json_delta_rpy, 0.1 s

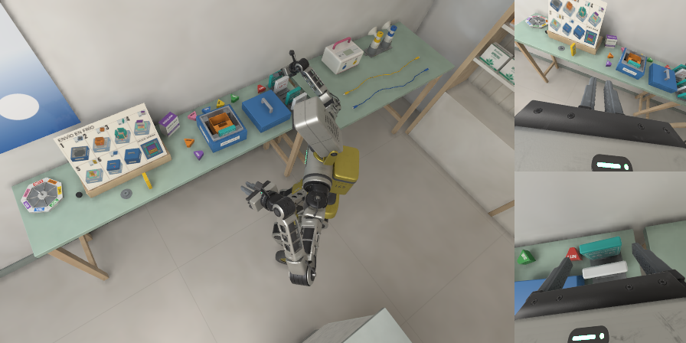R 305 -704 152, 51 -44 -74, -66 -75 -1, 109. L 343 271 450, 70 -48 -53, -57 -82 0, 16. Base. Camera 288 787 1509, 2 -49 -87, -98 -19 8

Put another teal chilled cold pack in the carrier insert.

{"right": {"position": {"x": 1.1, "y": -0.8, "z": -0.8}}}
